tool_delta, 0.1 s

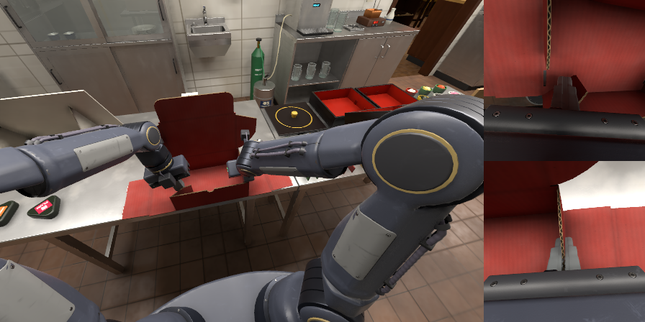R 0 528 428, -12 85 51, 97 0 23, 2. L -184 510 336, 23 97 -1, 95 -22 24, 0. Base. Camera 548, 0 74 67, 100 0 0

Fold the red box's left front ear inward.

R498501508500504500498 L475522507512497499500
